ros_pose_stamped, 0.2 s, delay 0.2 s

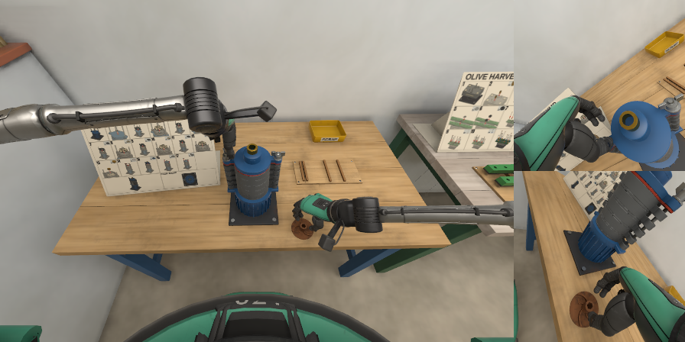R 350 -151 59, 0 0 -100, 76 65 0, 33, tips 14 23 124, 24 71 125, 7 71 125, -10 40 66, -22 39 59. L 463 72 264, 0 0 -100, -100 -6 0, 31, tips 21 -26 124, 24 -72 125, 6 -72 126, -10 -40 66, -22 -40 59. Base. Head 0 49. Camera 97 -1 627, 63 0 -78, 0 -100 0
right_pose: {position: {x: 0.3500, y: -0.1515, z: 0.0594}, orientation: {x: -0.419, y: -0.908, z: 0.000, w: 0.000}}
right_gripper: {position: 0.0332}
right_thumb: {thumb_x: 0.0145, thumb_y: 0.0227, thumb_z: 0.1238}
right_index: {index_x: 0.0235, index_y: 0.0709, index_z: 0.1251}
right_middle: {middle_x: 0.0067, middle_y: 0.0709, middle_z: 0.1250}
right_ring: {ring_x: -0.0098, ring_y: 0.0402, ring_z: 0.0659}
right_little: {little_x: -0.0217, little_y: 0.0391, little_z: 0.0595}
left_pose: {position: {x: 0.4626, y: 0.0721, z: 0.2645}, orientation: {x: 0.728, y: -0.686, z: 0.001, w: 0.002}}
left_gripper: {position: 0.0311}
left_thumb: {thumb_x: 0.0214, thumb_y: -0.0261, thumb_z: 0.1241}
left_index: {index_x: 0.0238, index_y: -0.0723, index_z: 0.1254}
left_middle: {middle_x: 0.0059, middle_y: -0.0720, middle_z: 0.1255}
left_ring: {ring_x: -0.0097, ring_y: -0.0403, ring_z: 0.0661}
left_little: {little_x: -0.0216, little_y: -0.0396, little_z: 0.0592}
base: {forward: 0.0000, left: 0.0000, turn_left: 0.000}
head: {pan: 0.001, tilt: 0.850}

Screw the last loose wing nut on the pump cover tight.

right_pose: {position: {x: 0.3498, y: -0.1511, z: 0.0596}, orientation: {x: -0.419, y: -0.908, z: 0.000, w: 0.000}}
right_thumb: {thumb_x: 0.0146, thumb_y: 0.0225, thumb_z: 0.1238}
right_ring: {ring_x: -0.0099, ring_y: 0.0407, ring_z: 0.0661}
right_little: {little_x: -0.0214, little_y: 0.0392, little_z: 0.0595}
left_pose: {position: {x: 0.4633, y: 0.0937, z: 0.2634}, orientation: {x: 0.751, y: -0.660, z: -0.004, w: 0.002}}
left_gripper: {position: 0.0406}
left_thumb: {thumb_x: 0.0155, thumb_y: -0.0166, thumb_z: 0.1246}
left_index: {index_x: 0.0238, index_y: -0.0717, index_z: 0.1260}
left_middle: {middle_x: 0.0058, middle_y: -0.0721, middle_z: 0.1255}
left_ring: {ring_x: -0.0097, ring_y: -0.0404, ring_z: 0.0661}
left_little: {little_x: -0.0214, little_y: -0.0396, little_z: 0.0593}
base: {forward: 0.0000, left: 0.0002, turn_left: 0.000}
